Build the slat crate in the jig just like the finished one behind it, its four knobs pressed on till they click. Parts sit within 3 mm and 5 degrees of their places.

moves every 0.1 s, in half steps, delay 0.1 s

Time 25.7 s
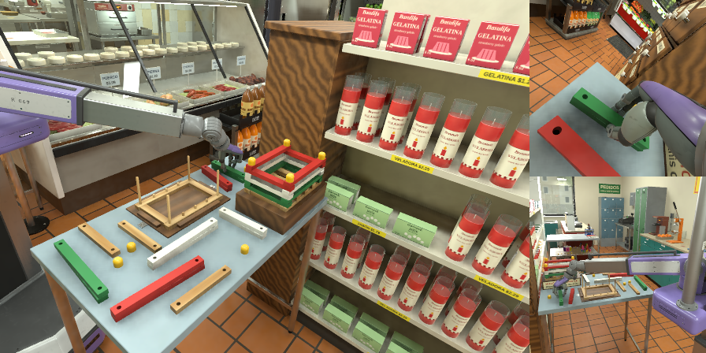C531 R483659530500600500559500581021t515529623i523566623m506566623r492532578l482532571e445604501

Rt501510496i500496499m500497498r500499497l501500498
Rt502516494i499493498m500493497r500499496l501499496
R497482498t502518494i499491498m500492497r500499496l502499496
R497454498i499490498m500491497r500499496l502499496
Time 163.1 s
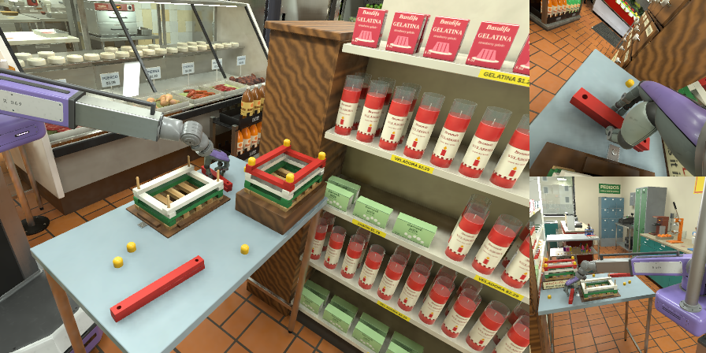C531 R473659516500600500573500569027t515526622i524567623m506569623r491532578l482532570e430604491

Rt500499500i500498500m500496500
Rm500496500
Ri499500500m500495500
Rt500501500m500495500
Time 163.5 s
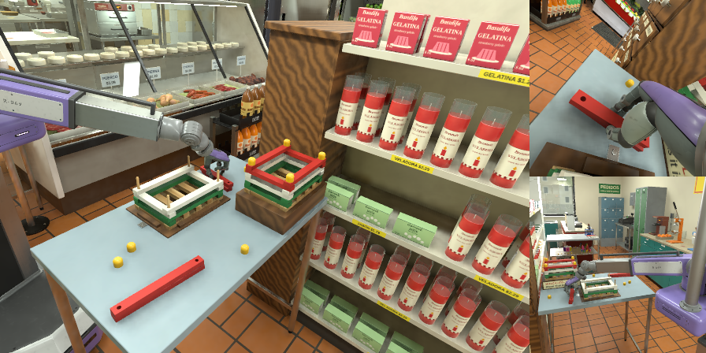C531 R473659516500600500573500569023t515526622i524564623m506565623r491532578l482532570e430604491

Rt501508498i499496499m500499499r500500499l501500500
Rt501515496i499492499m500497498r500499496l501499497
Rt502519494i499491498m500494497l502499496
Rm500492497r500499496
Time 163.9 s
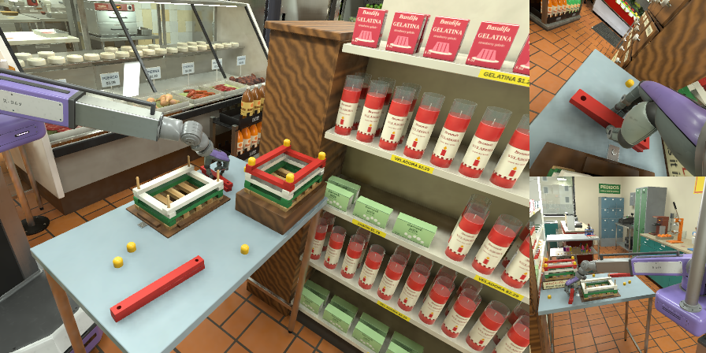C531 R473659516500600500573500569020t515528622i523563623m506564623r491531577l482532569e430604491

R498484499i499490498m499491497r500499496l502500496
R498460499r500499496l501499496
R496430495500496500500r500499496l501499496
R494404490500492500500r500499496l501499496
